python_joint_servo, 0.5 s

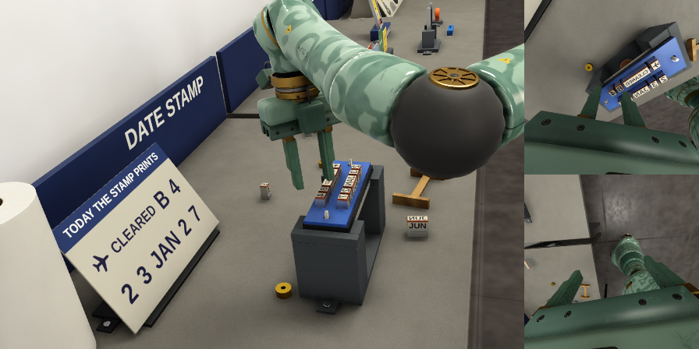R joints 141 39 -105 104 -94 121 -115, 388 -181 363, 0 -1 -100, -71 -71 1, 110. L joints 98 100 -85 114 141 -132 47, 286 516 173, -11 2 -99, -27 -96 1, 36. Torso joints 396. Base. Camera -256 892 535, 78 -42 -47, -54 -83 -14
right.servo_j([2.456, 0.689, -1.836, 1.808, -1.639, 2.103, -2.001])
right.gripper.move(0.110)
left.servo_j([1.705, 1.738, -1.477, 1.985, 2.468, -2.296, 0.815])
left.gripper.move(0.036)
torso.move(0.396)
base.move(0.000, 0.000, 0.000)

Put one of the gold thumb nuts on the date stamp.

right.servo_j([2.454, 0.690, -1.836, 1.810, -1.639, 2.101, -1.999])
left.servo_j([1.541, 1.664, -1.409, 1.564, 2.627, -2.376, 1.473])
torso.move(0.397)
